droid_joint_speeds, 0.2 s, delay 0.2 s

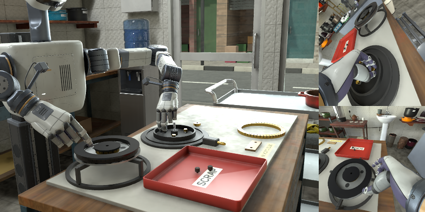R joints 99 72 -101 127 75 -40 72, 487 -159 133, -4 58 -82, 100 7 0, 54, tips 15 -1 125, 15 94 125, 7 44 74, -10 40 67, -21 39 59. L joints 98 87 -109 127 99 -46 -27, 398 275 38, 1 0 -100, -50 86 -1, 3, tips 14 -37 124, 25 -54 125, 6 -56 123, -10 -43 56, -22 -42 51. Torso joints 645. Base. Camera 1190 -592 406, -67 71 -23, 73 68 -3

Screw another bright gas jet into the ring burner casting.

[0.00, -0.01, 0.00, 0.00, -0.01, -0.01, 0.01, 0.43, 0.000, 0.000, 0.000, 0.000, 0.000, 0.000, 0.000, 0.000, 0.000, 0.000, 0.000, 0.000, 0.000, 0.000, 0.000, -0.01, 0.01, -0.01, -0.01, 0.01, 0.01, -0.03, 1.00, 0.000, 0.000, 0.000, 0.000, 0.000, 0.000, 0.000, 0.000, 0.000, 0.000, 0.000, 0.000, 0.000, 0.000, 0.000, -0.001, 0.000, 0.000, 0.00]
